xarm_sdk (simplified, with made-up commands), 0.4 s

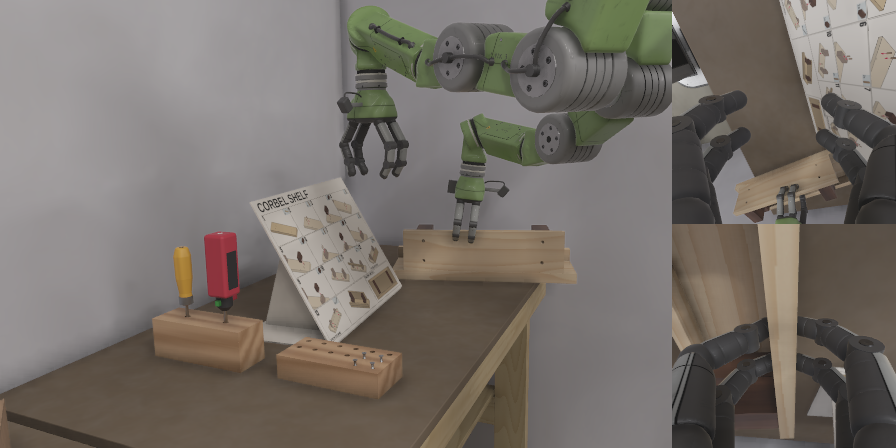R 470 -496 110, 12 4 -99, -26 97 1, 11, tips 18 -14 143, 18 13 144, -18 14 144, -18 -14 144. L 530 -113 310, 0 0 -100, 97 -26 0, 62, tips 18 39 146, 18 -39 146, -18 -39 147, -18 39 146. Base. Camera 22 981 420, 47 -87 -17, -88 -47 -4
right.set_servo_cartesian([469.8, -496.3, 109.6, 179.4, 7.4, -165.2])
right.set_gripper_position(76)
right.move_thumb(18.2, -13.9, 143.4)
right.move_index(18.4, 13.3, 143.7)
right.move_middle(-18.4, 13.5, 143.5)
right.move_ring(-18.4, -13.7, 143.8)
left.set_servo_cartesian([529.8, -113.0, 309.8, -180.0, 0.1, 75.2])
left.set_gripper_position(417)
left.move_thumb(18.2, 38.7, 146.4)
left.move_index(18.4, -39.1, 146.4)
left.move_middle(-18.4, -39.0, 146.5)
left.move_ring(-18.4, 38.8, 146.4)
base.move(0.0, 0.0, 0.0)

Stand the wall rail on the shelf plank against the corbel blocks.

right.set_servo_cartesian([469.5, -496.0, 109.4, 179.4, 7.1, -165.2])
right.set_gripper_position(97)
right.move_thumb(18.2, -16.3, 143.4)
right.move_index(18.4, 14.5, 144.3)
right.move_middle(-18.4, 14.7, 144.1)
right.move_ring(-18.4, -16.0, 144.1)
left.set_servo_cartesian([529.8, -113.0, 309.9, -180.0, 0.1, 75.1])
left.set_gripper_position(419)
left.move_thumb(18.2, 38.9, 146.4)
left.move_index(18.4, -39.8, 146.6)
left.move_middle(-18.4, -39.0, 145.8)
left.move_ring(-18.4, 39.7, 146.4)
